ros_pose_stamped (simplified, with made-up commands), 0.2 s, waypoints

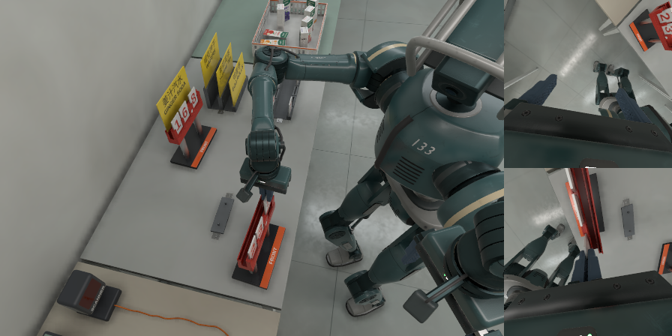R 444 -18 1083, -1 -2 -100, 82 -57 0, 3. L 297 339 1308, 0 0 -100, 0 -100 0, 110. Base. Camera 546 397 1822, -10 -57 -82, -96 26 -7
right_pose: {position: {x: 0.4444, y: -0.0185, z: 1.0835}, orientation: {x: 0.886, y: 0.463, z: -0.010, w: 0.003}}
right_gripper: {position: 0.0029}
left_pose: {position: {x: 0.2970, y: 0.3395, z: 1.3078}, orientation: {x: 1.000, y: 0.000, z: 0.000, w: 0.000}}
left_gripper: {position: 0.1100}
base: {forward: 0.0000, left: 0.0000, turn_left: 0.000}

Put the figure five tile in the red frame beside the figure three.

right_pose: {position: {x: 0.4441, y: -0.0185, z: 1.0838}, orientation: {x: 0.886, y: 0.463, z: -0.011, w: 0.004}}
right_gripper: {position: 0.0000}
